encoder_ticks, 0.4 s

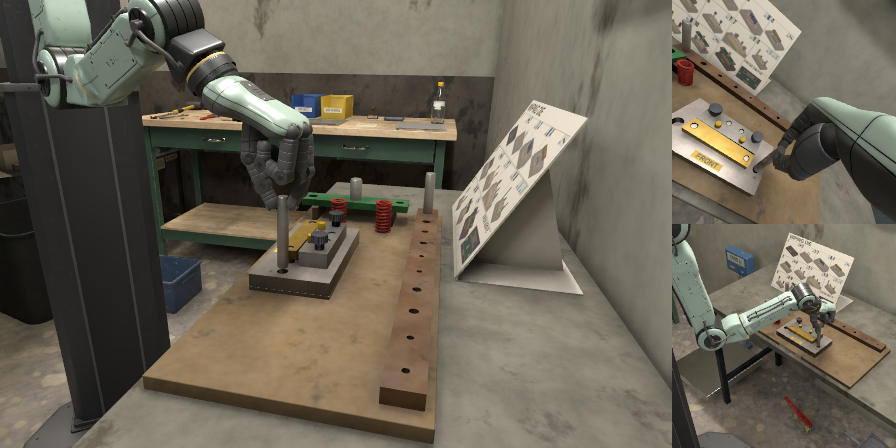R joints -24 3 107 19 -74 -28, 504 280 155, 3 4 -100, 61 79 5, 1, tips 20 43 148, 22 71 150, 8 54 76, -13 52 68. Torso joints 839. Base. Camera 1065 107 321, -86 39 -33, 41 91 2
1773,2081,3263,2259,1204,1733,1,20,43,148,22,71,150,8,54,76,-13,52,68,839,0,0,2048

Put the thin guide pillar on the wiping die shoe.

1773,2079,3246,2261,1223,1726,0,22,57,143,24,57,145,8,54,76,-13,52,68,839,0,0,2048
